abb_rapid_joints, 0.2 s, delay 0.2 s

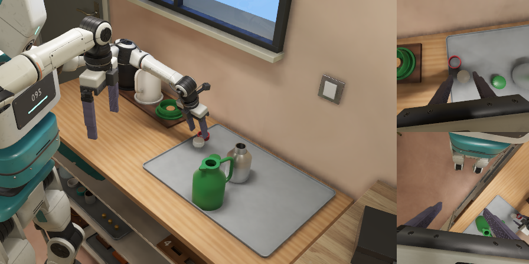R joints 136 17 -99 90 -47 95 -108, 371 -33 434, 0 0 -100, 0 100 0, 128. L joints 67 61 -77 85 -120 81 88, 524 483 86, 16 30 -94, 88 -48 0, 61. Torso joints 393. Base. Camera 836 -930 1107, -18 80 -58, 97 25 5
T_ROB_R: MoveAbsJ [135.7,16.7,-99.1,90.1,-46.6,95.2,-108.2], vmax, fine, tool0;
T_ROB_R: g_MoveTo 128.0;
T_ROB_L: MoveAbsJ [66.6,61.5,-76.6,85.0,-120.2,80.6,87.6], vmax, fine, tool0;
T_ROB_L: g_MoveTo 61.4;
Set_torso [392.8];
Set_base [0.0,0.0,0.0];

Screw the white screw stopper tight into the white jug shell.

T_ROB_L: MoveAbsJ [64.8,60.6,-77.1,83.4,-121.1,78.3,87.8], vmax, fine, tool0;
